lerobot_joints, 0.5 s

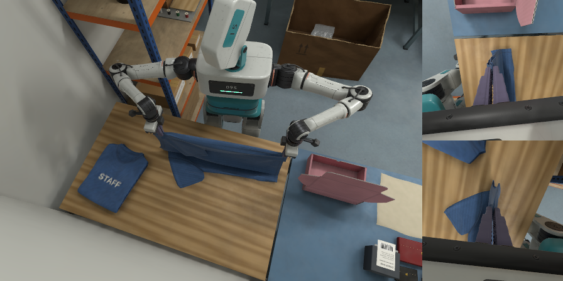R joints 75 83 -59 131 -81 103 -37, 313 -339 240, 0 0 -100, -100 6 0, 4. L joints 113 68 -103 125 -77 93 -37, 353 283 239, -1 0 -100, 100 -5 -1, 4. Torso joints 388. Base. Camera 835 65 1397, -40 -11 -91, -14 99 -6
{"right_j1.pos": 74.9, "right_j2.pos": 82.6, "right_j3.pos": -59.1, "right_j4.pos": 131.1, "right_j5.pos": -80.9, "right_j6.pos": 103.3, "right_j7.pos": -37.5, "right_grip.pos": 3, "left_j1.pos": 113.3, "left_j2.pos": 68.4, "left_j3.pos": -102.8, "left_j4.pos": 125.4, "left_j5.pos": -77.4, "left_j6.pos": 92.6, "left_j7.pos": -36.7, "left_grip.pos": 3, "t1.pos": 388.3, "forward.pos": 0.0, "left.pos": 0.0, "turn_left.pos": 0.0}

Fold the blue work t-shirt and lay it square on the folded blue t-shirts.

{"right_j1.pos": 74.3, "right_j2.pos": 81.5, "right_j3.pos": -59.5, "right_j4.pos": 129.8, "right_j5.pos": -82.1, "right_j6.pos": 103.0, "right_j7.pos": -38.1, "right_grip.pos": 2, "left_j1.pos": 112.5, "left_j2.pos": 67.5, "left_j3.pos": -103.1, "left_j4.pos": 124.0, "left_j5.pos": -78.1, "left_j6.pos": 92.0, "left_j7.pos": -37.3, "left_grip.pos": 3, "t1.pos": 388.3, "forward.pos": 0.1, "left.pos": 0.0, "turn_left.pos": 0.0}
